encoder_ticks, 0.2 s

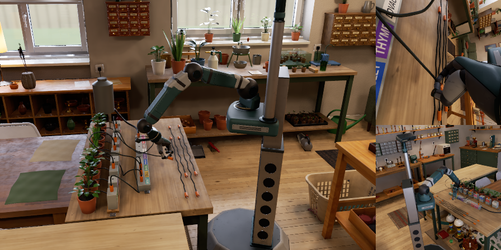R joints -35 64 76 79 137, 431 274 44, -36 25 -90, -36 -92 -11, 0, tips 17 36 106, 19 52 108, 6 43 64. Torso joints 715. Base. Camera -10 1789 909, 20 -90 -39, -98 -22 1
1650,2771,2914,2944,3602,0,17,36,106,19,52,108,6,43,64,715,0,0,2048

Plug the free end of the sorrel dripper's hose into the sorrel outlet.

1666,2610,3073,2822,3535,0,18,45,102,20,45,103,6,44,63,715,0,0,2048
